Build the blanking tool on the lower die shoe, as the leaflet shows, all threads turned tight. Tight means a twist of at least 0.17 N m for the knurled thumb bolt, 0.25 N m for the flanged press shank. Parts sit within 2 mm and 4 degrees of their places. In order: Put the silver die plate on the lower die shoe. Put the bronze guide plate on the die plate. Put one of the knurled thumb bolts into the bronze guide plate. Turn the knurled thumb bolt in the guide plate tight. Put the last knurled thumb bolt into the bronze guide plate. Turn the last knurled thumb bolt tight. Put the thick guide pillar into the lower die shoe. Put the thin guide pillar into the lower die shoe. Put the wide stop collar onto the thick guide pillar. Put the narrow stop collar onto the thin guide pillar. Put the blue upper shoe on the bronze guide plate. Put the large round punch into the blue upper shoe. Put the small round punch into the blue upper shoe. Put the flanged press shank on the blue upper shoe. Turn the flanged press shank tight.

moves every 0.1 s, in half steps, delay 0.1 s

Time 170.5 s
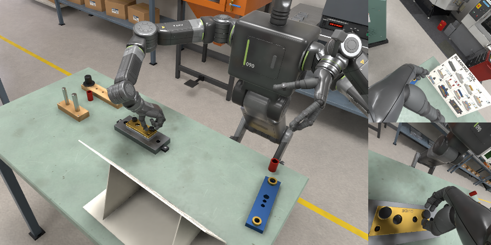C539 R479688470501600499585499552024t515527624i524566625m506566625r490540566l478539559e471620526 L575613408412547497476460588096t515512623i521394624m504394625r487393622l472396602e665631408

R500500502502430502500
hold
R497498503
R497498503500500502500
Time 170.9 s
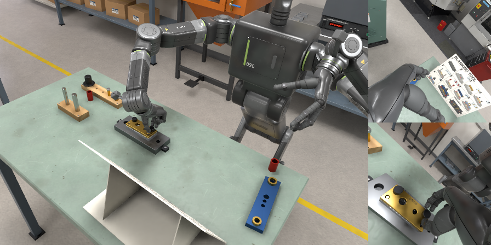C539 R479688470501600500549499587024t515527624i524566625m506566625r490540566l478539559e474619519 L575613408412547497476460588096t515512623i521394624m504394625r487393622l472396602e665631408

Rt500502500i500498500m500499500
Rt500505500i500495500m500496500
hold
R500498502500504500500t500504500i500495500m500496500
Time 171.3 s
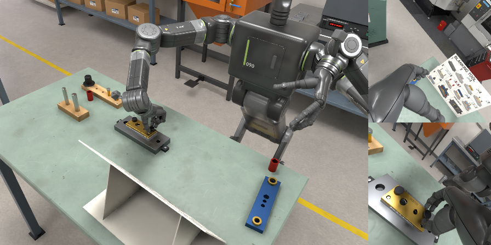C539 R479688470500600500549500587021t515529624i524564625m506565625r490540566l478539559e474619519 L575613408412547497476460589096t515512623i521394624m504394625r487393622l472396602e665631408

R500498502500508500500t500499500i500495500m500496500
R501498504500514500500t500502500i500499500m500499500
R500500502498524500500t501511497i499496498m500496498r500500499l501501499e496496507
R500500502498556500500t502519494i498494497m500494497r500500497l501500497
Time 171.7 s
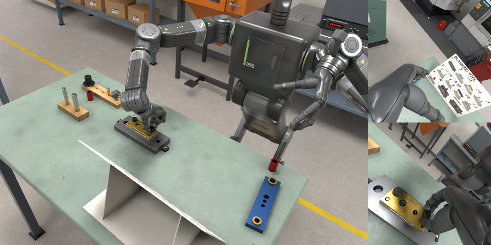C539 R479688470500600500554500584018t515529625i524560626m506562626r490540566l478539559e473619519 L575613408412547497476460588096t515512623i521394624m504394625r487393622l472396602e665631408

R500498502500588500500t502521493i498492497m499492496l501500497
R501498504500606500500i498491497m499490496r500500497l501500497e476506568
R502498502500612500500r500500497l501500498
R502498502498612500500l500500498e478496596
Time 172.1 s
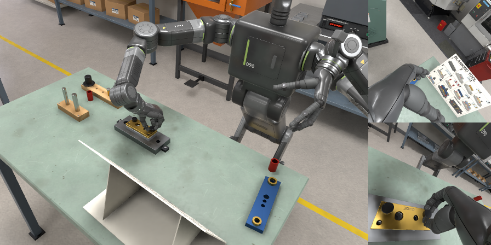C539 R478688470500600500591500543014t515532624i524560625m506562625r490540563l479539556e470620528 L575613408412547497476460588096t515512623i521394624m504394625r487393622l472396602e665631408

R500498502498612500500r500500497l500500498
R500498500500612500500
R500498500500610500500t503519494i499490497r500501497l500501498e496486600
R500498500498602502500
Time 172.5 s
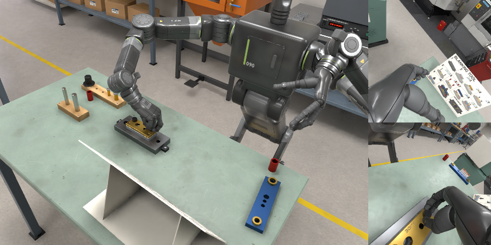C539 R479689470500600501593500462014t515533624i524560625m506562625r490540559l479539554e467620548 L575613408412547497476460589096t515512623i521394624m504394625r487393622l472396602e665631408

R498498500498594502500e503472568
R498498500498584500500t502516495i498491497m500492497r500501498l500501499
R498498500498572500500t502517494m500491496
R498498500500562500500t502518493i497490496l500501499e505472515
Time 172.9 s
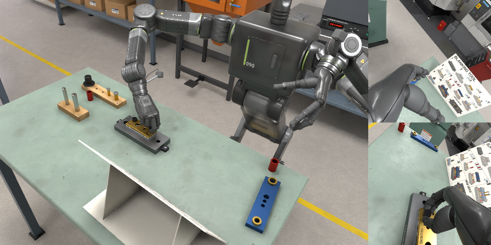C539 R479688470500600500553501415013t515533624i525561625m506562625r490541558l479540552e467615563 L575613408412547497476460589096t515512623i521394624m504394625r487393622l472396602e665631408

R500498500500556500500r499501499l500501499e503480513
R500498500500556500500t502516495i497491497
R498498502500560500500t502514495m500493497
R498498502500560500500t502512497i498493498r500501500
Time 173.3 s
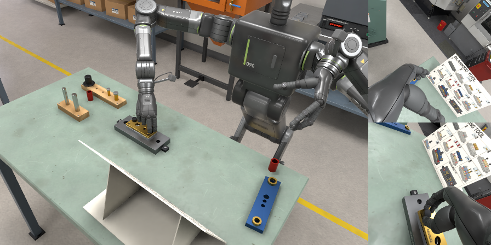C539 R479689470500600500506500400014t515533624i524561625m506562625r490542556l478542551e468611566 L575613408412547497476460589096t515512623i521394624m504394625r487393622l472396602e665631408

R498498502500560500500t502513496i499492497
R498498502502570502500
R498498500500582502500t501513496
R498498500500594500500t501514495i498491497
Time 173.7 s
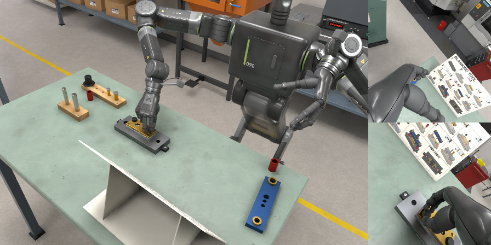C539 R479688470500600500462500408014t516533624i525561625m506562625r490543556l478542551e468613565 L575613408412547497476460589096t515512623i521394624m504394625r487393622l472396602e665631408

R498498502500604500500t501517494i497490497m500492497e495504413
R496498501500610500500t501519494m500491497
R496498501500612500500e508506391
R498498502502612500500
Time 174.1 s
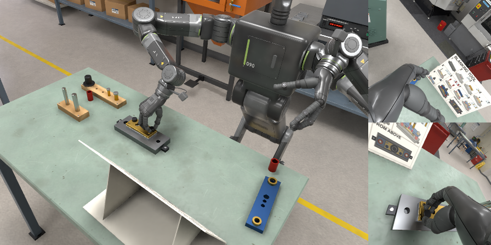C539 R479689470501600499410500457014t516532624i524560625m506561625r490543556l478542551e467615548 L575613408412547497476460589096t515512623i521394624m504394625r487393622l472396602e665631408

R497498503502612500500t501520493
R497498503502596500500e519520426
R499498504502554500500
hold
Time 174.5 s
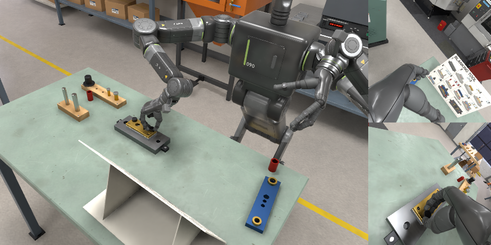C539 R479689470500600499405500532014t515531624i523560625m506561625r490543556l478542551e470619530 L575613408412547497476460588096t515512623i521394624m504394625r487393622l472396602e665631408

hold
hold
R499496506500492500500t502512496i499495498m500495497
R499496506500484500500t500502500i500499500m500499500
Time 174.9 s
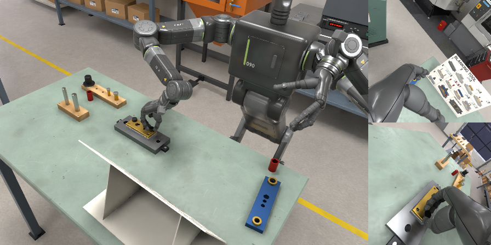C539 R479689470500600500408500540014t515532624i523560625m506561625r490543556l478542551e470620528 L575613408412547497476460588096t515512623i521394624m504394625r487393622l472396602e665631408

R497496503500464500500t500499500i500501500m500501500
R499496504500442498500t499499500i500501500m500502500
R499498504500416498500t499499500i500502500m500503500e485482566
R499498504500398500500t499499499i500503500m500503500
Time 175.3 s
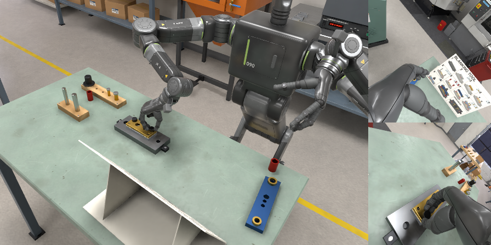C539 R479688470500600500401500516018t515528625i524561625m506562625r490543556l478542551e469618533 L575613408412547497476460588096t515512623i521394624m504394625r487393622l472396602e665631408

R501498504500390500500t499498499i500504500m500503500e490486600
R502498502500388500500m500502500
R502498502498388500500e501490605
R502500502498392500500m500501500r500498503l500498504
